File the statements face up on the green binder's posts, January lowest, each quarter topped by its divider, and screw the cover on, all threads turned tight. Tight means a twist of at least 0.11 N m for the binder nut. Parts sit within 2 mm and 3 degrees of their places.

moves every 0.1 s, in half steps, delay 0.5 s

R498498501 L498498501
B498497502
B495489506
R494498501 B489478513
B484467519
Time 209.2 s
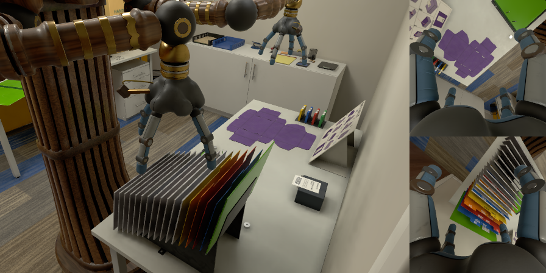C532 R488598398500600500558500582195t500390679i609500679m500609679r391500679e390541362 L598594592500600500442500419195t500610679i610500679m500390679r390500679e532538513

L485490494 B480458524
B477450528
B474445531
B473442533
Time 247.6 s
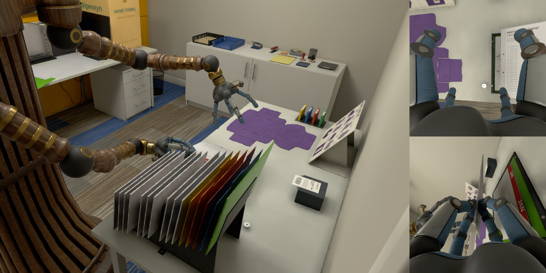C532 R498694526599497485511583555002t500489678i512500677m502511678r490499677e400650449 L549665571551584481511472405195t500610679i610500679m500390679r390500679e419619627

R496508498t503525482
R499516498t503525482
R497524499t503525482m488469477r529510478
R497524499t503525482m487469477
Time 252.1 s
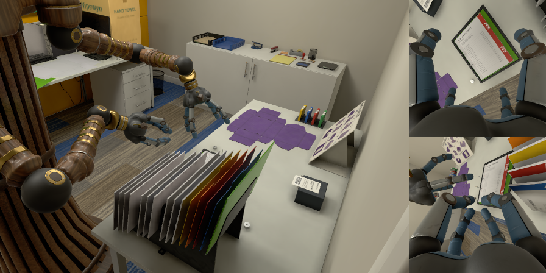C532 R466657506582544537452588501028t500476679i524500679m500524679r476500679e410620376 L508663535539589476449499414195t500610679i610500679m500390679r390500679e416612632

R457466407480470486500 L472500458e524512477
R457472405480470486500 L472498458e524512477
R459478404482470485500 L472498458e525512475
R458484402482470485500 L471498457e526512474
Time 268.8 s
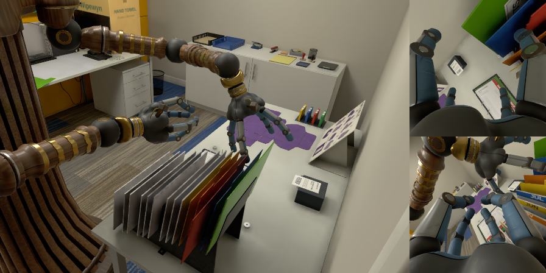C532 R495611456579511561501598482028t500476679i524500678m500524679r476500679e380579331 L555632457546584471447500415195t500609679i610500679m500390679r390500679e474587569

R503482392479482491500
R503488392479482491500
R503492395479482491500e486524499
R503498395479480491500e498512501
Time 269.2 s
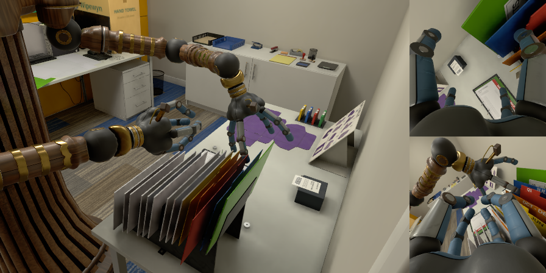C532 R496604433571514569512594469028t500476679i524500678m500524679r476500679e363579323 L555632457546584471447500415195t500609679i610500679m500390679r390500679e474587569

R502504393477480492500e509510504
R501510396477480492500e517508506
R500516399477480492500e530500508
R499524402477480492500e535496510
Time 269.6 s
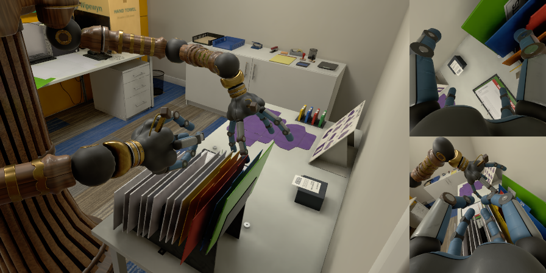C532 R497602409562522576523587456028t500476679i524500678m500524679r476500679e354584321 L555631457546584471447500415195t500609679i610500679m500390679r390500679e474587569

R497534405475480493500e539498512
R495546413475480493500e545498514
R493564426478482494500e541508516
R491574439482486496500e534512515
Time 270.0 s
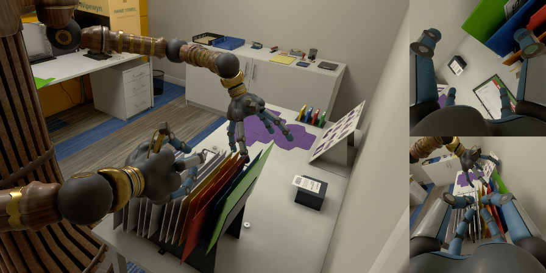C532 R496605385552531580536577447028t500476679i524500678m500524679r476500679e355585321 L555631457546584471447500415195t500609679i610500679m500390679r390500679e474587569

R490572462489492497500
R490558483
R494534497497500502500
hold
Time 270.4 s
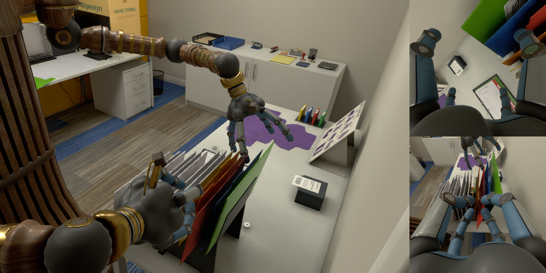C532 R495616364542542580548565441028t500476679i524500678m500524679r476500679e361586323 L555632457546584471447500415195t500609679i610500679m500390679r390500679e474587569

hold
hold
hold
hold
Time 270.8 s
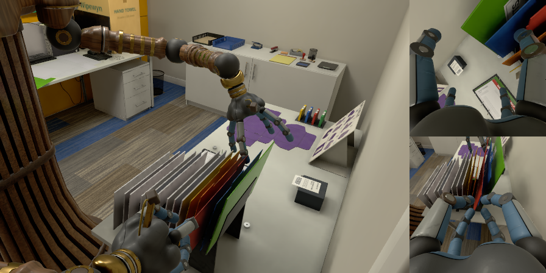C532 R493628358540545580551561440028t500476679i524500678m500524679r476500679e362590324 L555632457546584471447500415195t500609679i610500679m500390679r390500679e474587570

hold
R499498507 L498500504
hold
hold
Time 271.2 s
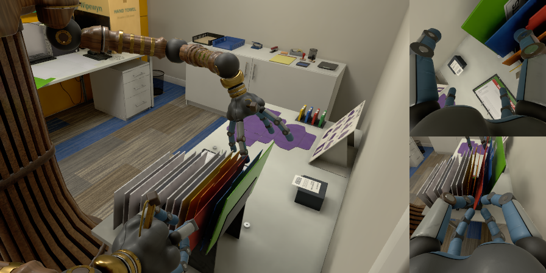C532 R493629358539546579550561439028t500476679i524500678m500524679r476500679e362590324 L555632457546584471447500415195t500609679i610500679m500390679r390500679e474587570

L499498503
hold
R500498504501502502500
R506502510505506509500
R511506519509510516500
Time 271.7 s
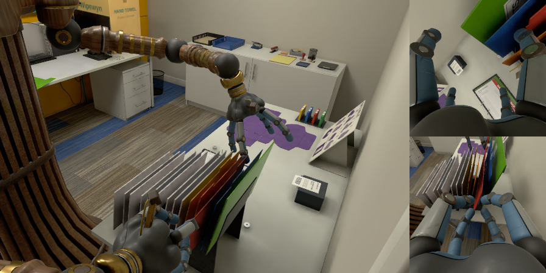C532 R493629359539546579550561439028t500476679i524500678m500524679r476500679e362590324 L555632457546584471447500415195t500609679i610500679m500390679r390500679e474588570

R516508523510512522500
R520508530509512520500
R522508538507508512500
R522510543503504505500t500504500i497500500m500496500r504500500
R523512544501502502500i496500500m500495500r505500500
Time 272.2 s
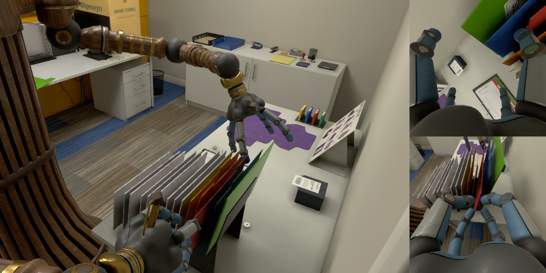C532 R495629360540546579544567440028t500476679i524500678m500524679r476500679e363590325 L555632457546584471447500415195t500609679i610500679m500390679r390500679e474588570

R521510545t500505500m500495500r505500500e531504514
R520510544t500505500i496500500m500495500r505500500
R515506535t500505500i496500500m500495500r505500500
R507502517t500505500i496500500m500495500r505500500
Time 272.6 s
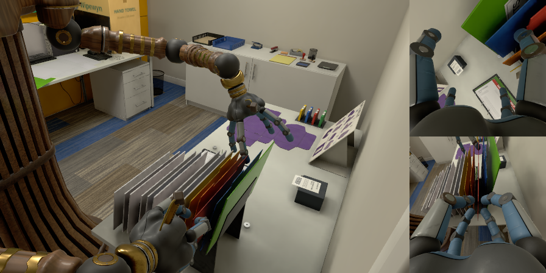C532 R500632368540546579533574441026t500477679i524500678m500523679r477500679e368590326 L555632457546584471447500415195t500609679i610500679m500390679r390500679e474588570

Rt500505500i495500500m500494500r506500500
R497498502t500505500i495500500m500494500r506500500
Rt500500499i495500500m500499499r506500499 L501496511
Rt500501499i499500499m499497498r503500498 L515492531e499492507
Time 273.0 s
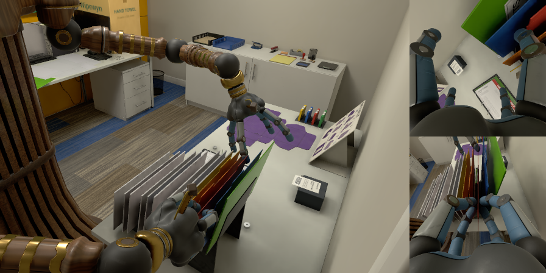C532 R505635376540546579532574441014t500484679i519500679m500517679r483500679e372591329 L555632458546584471447500415195t500609679i610500679m500390679r390500679e474588570

Rt500509495i489500493m499486492r513500492 L531488554e494494522
Rt500519489i477500484m499473483r525500483 L544484574e492494527
R499492503t500525483i467500475m499464473r535500473 L549482587e492494530
R500480500i469499477 L550482591e490496531
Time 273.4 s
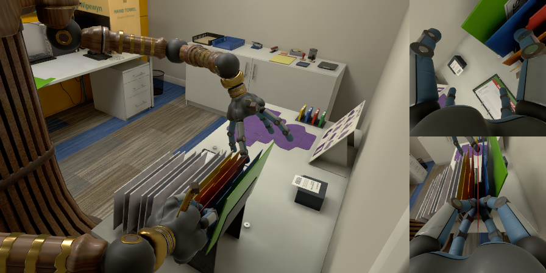C532 R505635377540546579532574441007t500487680i515500679m501513680r487500680e372591329 L555632458546584471447500415195t500609679i610500679m500390679r390500679e473588570

R503462498t500523484 L541490596498496501500e486502536
R507438496m498466475r533500475 L527502600497492502500e481510543
R510414494 L511514600496488500500e477520548
R512400493 L492526599494482501500e469530554
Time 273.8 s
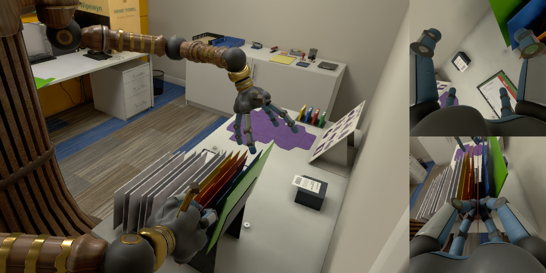C532 R505634377540546579532574441001t500490678i512500677m501511678r490500678e372591329 L564629473546584471447500415195t500610679i610500679m500390679r390500679e471586578

R512392493 L478534595493480504500e460536559
R513390490 L472540592491480505500e458540556
R515390489 L471542590491480505500e454542553
R515390489 L469542591491478505500e452542550
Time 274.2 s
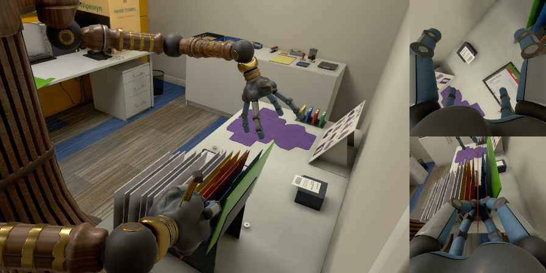C532 R507622376540546579532574441001t500490678i512500677m501510678r490500678e374583328 L571629494547584472451498413195t500610679i610500679m500390679r390500679e466587589

R513392490 L469542591491478505500e450542546
R513392490 L469542591493480504500e450540542
R511392496 L471542590494480506500e449534540
R507394505504504500500i470499478m497467475 L470542588492480507500e449534536
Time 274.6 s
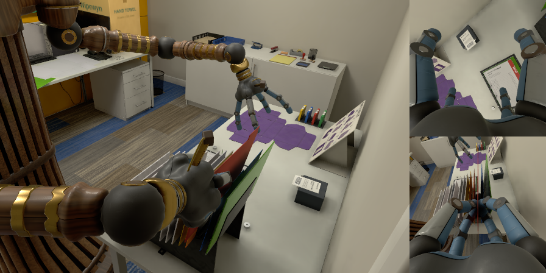C532 R511598373540546579532574441001t500490678i512500677m501510678r490500678e378570329 L566638515548583474466490407195t500610679i610500679m500390679r390500679e456596604

R500410528510508501500 L470540588491480505500e447536532
R487444558516516500500 L470540586493480504500e449538527
R476474583521520500500 L471538583493480504500e450530526
R468498594524522502500 L469538584494480506500
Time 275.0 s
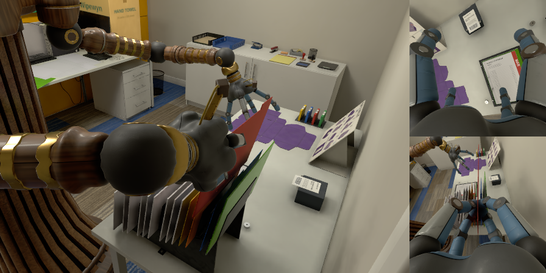C532 R514575372540546579532574441001t500490678i512500677m501510678r490500678e383557333 L560647535550583476482483403195t500610679i610500679m500390679r390500679e443605615

R467516599524522502500 L471536583494480506500
R468532601524522502500e454526476 L477532568493484504500
R469540600524522502500e465520483 L483524551495488503500
R470546597524522502500 L490510527
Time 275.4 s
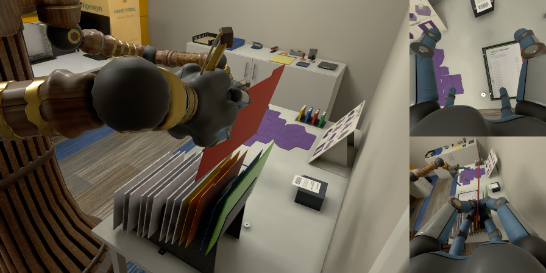C532 R513561384547539579525580445001t500490678i512500677m501510678r490500678e376553330 L554657554550584478497477403195t500610679i610500679m500390679r390500679e429613623

R472550596524522502500i470498478m496467475
R471552595524522502500 L498496497502498499500
R470556593524522502500
R471558595524522502500
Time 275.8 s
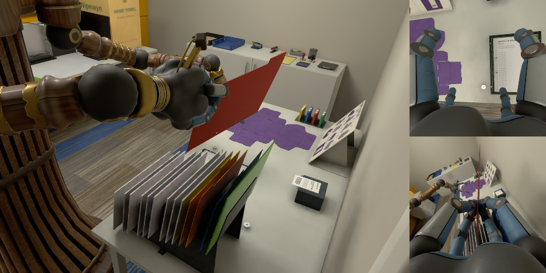C532 R507567406559528576514589456001t500490678i512500677m501510678r490500678e365556324 L549664570550584480510472405195t500610679i610500679m500390679r390500679e419619627

R473560594524522502500
R473562591523524503500
R474562588523524503500e568536526
R475564586523522503500e577568534
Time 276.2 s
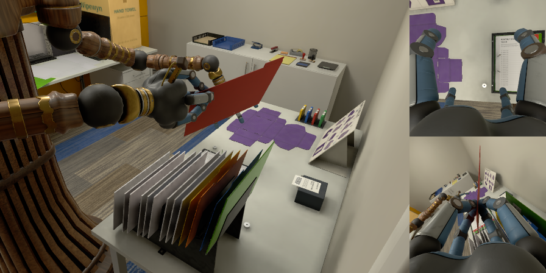C532 R503578426571516568506596471001t500490678i512500677m501510678r490500678e363557324 L549665571551584481511472405195t500610679i610500679m500390679r390500679e419620627

R477566585523522503500t500524484m495468476e581594541
R478568584523522503500
R480570583523522503500
R482566582522524502500
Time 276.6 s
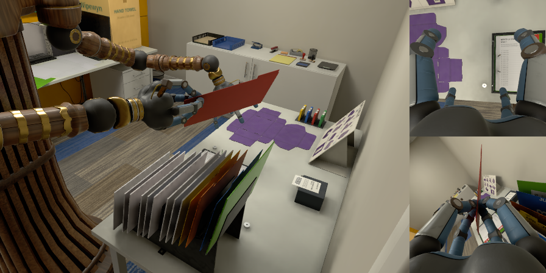C532 R498591446582507557499599488001t500490678i512500677m501510678r490500678e375560328 L549665571551584481511472405195t500610679i610500679m500390679r390500679e419619627

R482572582522524502500
R481574580523524503500t500524483i471497479r534501474
R484576578524524502500
R485576575523522501500
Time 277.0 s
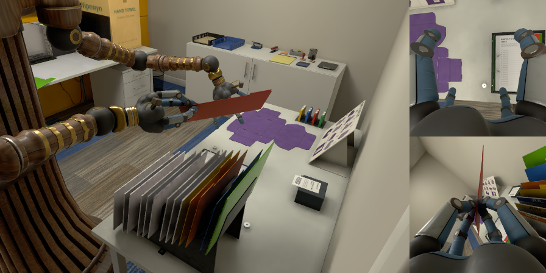C532 R494606464590501543496600506001t500490678i512500677m501510678r490500678e392584339 L549665571551584481511472405195t500610679i610500679m500390679r390500679e419620627

R487578574522522502500
R488580571523524503500e505602626
R489582570523524503500e498592626
R492584567523522503500e489582623
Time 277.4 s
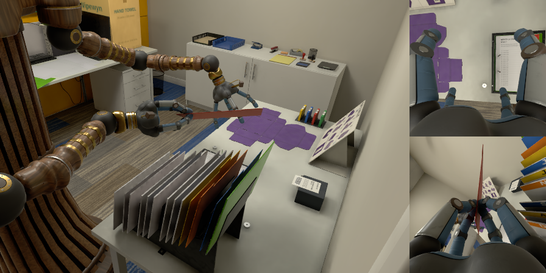C532 R491622482596498527496597523001t500490678i512500677m501510678r490500678e403614361 L549665571551584481511472405195t500610679i610500679m500390679r390500679e419620627

R494588563522522502500e484572622
R495588560521520500500e483558616
R499590558519516501500i471496479m494468476e483546608
R504592551512510500500e485530591
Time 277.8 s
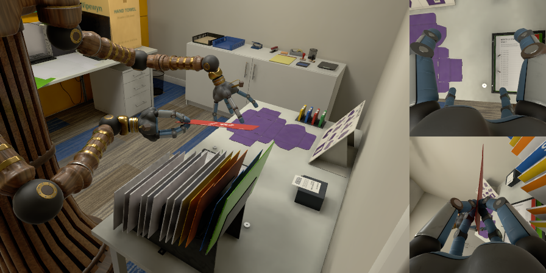C532 R489640497600498509498592540001t500490678i512500677m501510678r490500678e404638388 L549664571551584482511472405195t500610679i610500679m500390679r390500679e419619627

R507594544504504500500e490518575
R511596540
R516592532
R516578523
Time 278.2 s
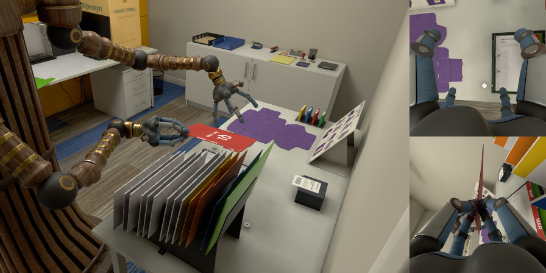C532 R489661511600499494504584553001t500490678i512500677m501510678r490500678e400651413 L549665571551584481511472405195t500610679i610500679m500390679r390500679e419619627

R512556514
R507526505
R503504501501500502500
hold
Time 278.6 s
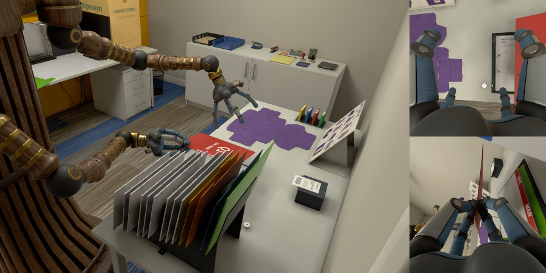C532 R491682520600499492506583555001t500490678i512500677m501510678r490500678e397655428 L549665571551584481511472405195t500610679i610500679m500390679r390500679e419619627

R499496498
hold
Rt500525482i471495479m493468476
R498496497
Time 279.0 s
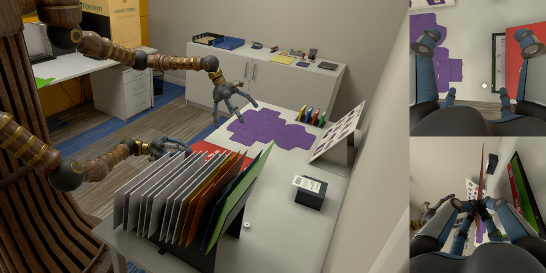C532 R492690522600499492505583555001t500490678i512500677m501510678r490500678e396656433 L549665571551584481511472405195t500610679i610500679m500390679r390500679e419619627

R499496494 L496496498
hold
hold
R498500501
R507512512501500497500
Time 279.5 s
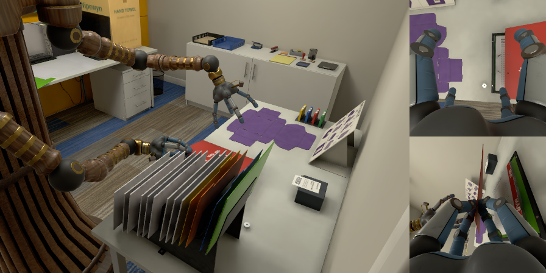C532 R493690522600500492505583555001t500490678i512500677m501510678r490500678e396656433 L549665571551584481511472405195t500610679i610500679m500390679r390500679e419619627

R514522524502500496500
R516526528503500498500
R514526524504500500500
R507522512i472495480m492469477r534502474
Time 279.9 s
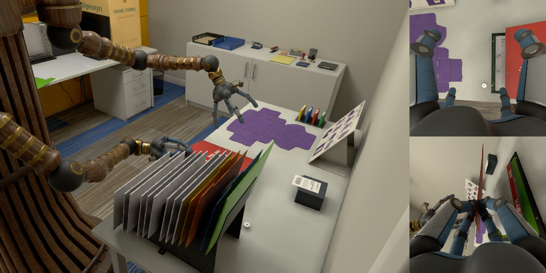C532 R493690522600500492505583555001t500490678i512500677m501510678r490500678e396656432 L549664571551584481511472405195t500610679i610500679m500390679r390500679e419619627

R498516501502500499500
R494510497
R494502497
R495500496
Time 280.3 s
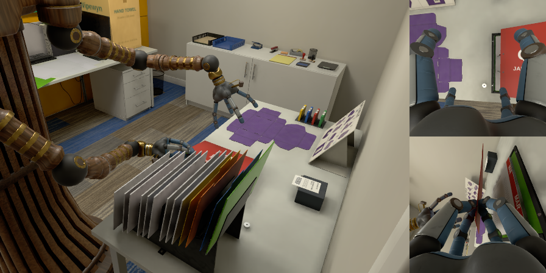C532 R496695527600499491506582557001t500490678i512500677m501510678r490500678e396655443 L549665571551584481511472405195t500610679i610500679m500390679r390500679e419619627

R495502496
R496508498
R496514498
R496522498
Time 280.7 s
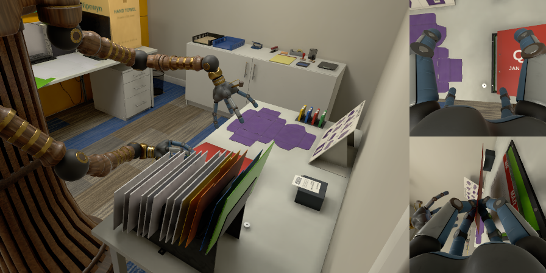C532 R496699527600499491506582557001t500490678i512500677m501510678r490500678e395655444 L549664571551584481511472405195t500610679i610500679m500390679r390500679e419619627

R497524499
R497514499
R497502499
hold
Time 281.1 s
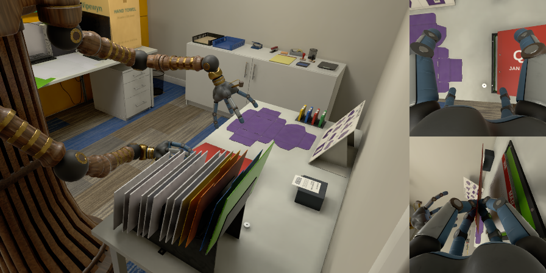C532 R496701527600499491506582558001t500490678i512500677m501510678r490500678e395655445 L549664571551584481511472405195t500610679i610500679m500390679r390500679e419619627

Ri473494480
R499498498498500501500t500520487i479497486m494476484r527502481 L496496493500502500500
R499502503490500506500t500507496i492498496m498491495r510501494 L491490475504510500500
R501504506482500513500t500499500i501500500m500501500r499500500 L485482453508518498500e518482499
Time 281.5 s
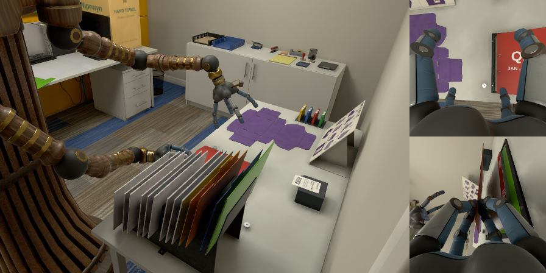C532 R496705527600498491506582557000t500490678i512500677m501510678r490500678e394656447 L549664571551584481511472405195t500610679i610500679m500390679r390500679e419619627

R496502505490496522500t500499500i501500500r499500500 L480474433510526497500e524476498
R489500504504492528500t500499499i501500499m500501499r499500499e511500455 L476468422512532498500e531474494
R484504504512492530500t500498499i501499499m499501499r499500499 L474466414514534497500e536472491
R482510505512490530500t500495499i505499499m499506499r494500499 L475468411514534497500e539472487
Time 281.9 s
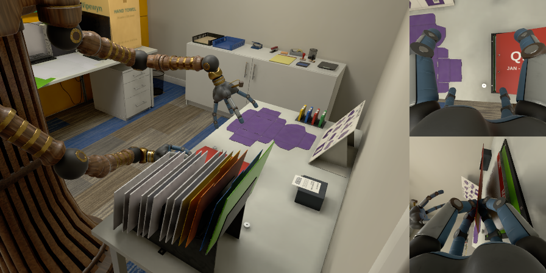C532 R496706528600501491504584555001t500489678i512500677m501511678r489500678e394655447 L548664568550584481508473404195t500610679i610500679m500390679r390500679e420619627

R482512505511490531500t500490500i512499500m499512499r489500500 L474468414514534497500e541470484
R484510504511490531500i514500501m499511500 L474468414514534497500e545466482
R486508503512492533500t500495501i512500502m499506501 L473470412512534498500e547466478
R483506498512492530500i508500502 L471472408512532498500e549470472
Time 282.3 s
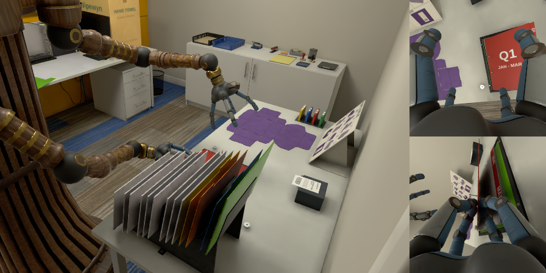C532 R495707529598520496486583554007t500486678i515500677m501513679r487499678e396656439 L544658552548585478486483403195t500610679i610500679m500390679r390500679e425613626

R461502481507494517500i500500501 L465482405511526499500e546482467
R442494462i495500500 L456496403508520498500e540494466
R446468466496494498500i493500500m500499500 L449510407e533508465
R468436479493490492500 L447518415500504500500e526518465
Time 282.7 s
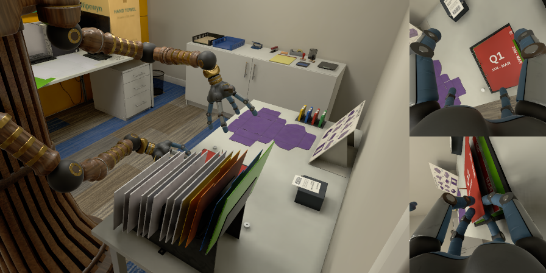C532 R491711531590542505463572559028t500477678i528500678m500524678r477499678e395657431 L538652533544587475460494408195t500610679i610500679m500390679r390500679e434606623

R484412493489488488500 L454518432e521520468
R493400499486486487500 L466510448e516516475
R494394497485482486500 L470504455e517510477
R493392488484478484500 L471500457e517506477
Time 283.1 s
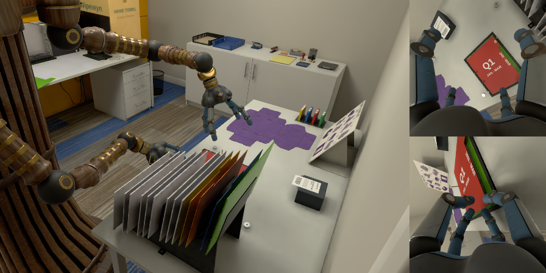C532 R482709525587548510455568558028t500477679i527500679m500524679r476499678e390661420 L530651512541587475447500415195t500610679i610500679m500390679r390500679e443603616

R491392480483478482500 L471498457e517506477
R489394472481478483500 L471496457e517506474
R486398464481476483500 L471498457e519504473
R487400457481476483500 L472498458
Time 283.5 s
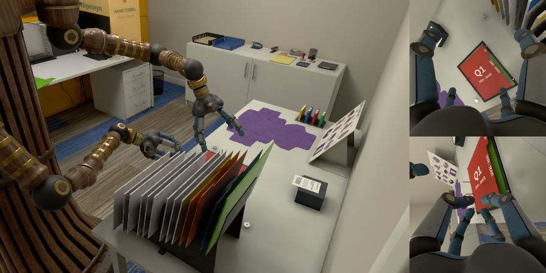C532 R479688525589542516456577546028t500477679i524500679m500524679r476499678e395656411 L522654500541587474447500415195t500610679i610500679m500390679r390500679e447606610

R484406447481478483500 L473498460
R482410439481478483500 L475496464
R482416432481476483500 L483496478
R481422426482476485500
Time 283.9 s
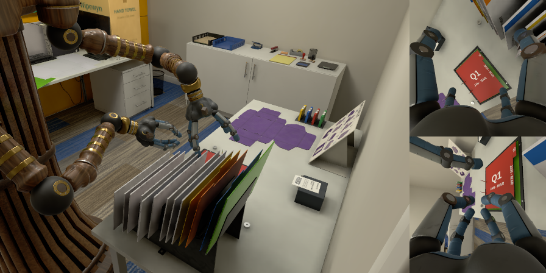C532 R477665519590534527459587528028t500477679i524500679m500524679r476499678e402645397 L516654490541588474447500415195t500609679i610500679m500390679r390500679e451607605

R479428418482478485500
R478434413482478485500
R478442409482476485500 L497498499
R478448404482476485500
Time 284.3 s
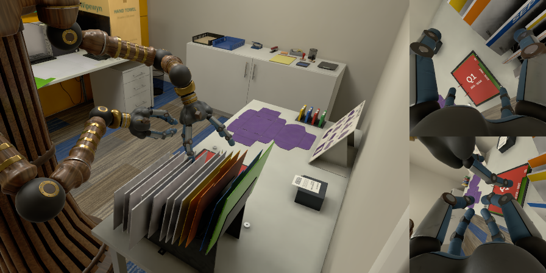C532 R473646507588528539467594508028t500477679i524500679m500524679r476499678e405628376 L511654483541588474447500415195t500609679i610500679m500390679r390500679e454609600

R476456401480478486500
R477462398480478486500
R478468395480476486500
R477474394480476486500
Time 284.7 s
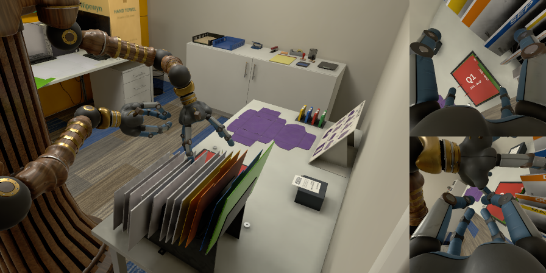C532 R469632489583524550478597490028t500477679i524500679m500524679r476499678e398605351 L511654483541587474447500415195t500609679i610500679m500390679r390500679e453609600

R477480394481476488500
R478484393480476489500
R480490392479476487500
R479498390479476487500
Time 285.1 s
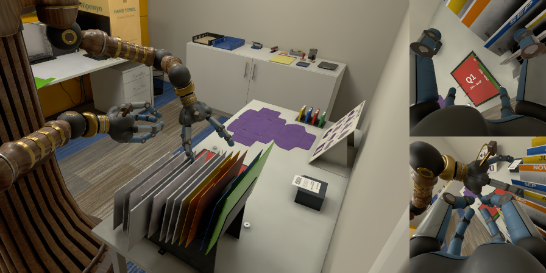C532 R463624468577524560491596473028t500477679i524500679m500524679r476499679e378581330 L511654483541587474447500415195t500609679i610500679m500390679r390500679e453609600

R481504389480476489500
R482510391480476489500
R483516393479476487500e418534494
R484522394479476487500e440536500
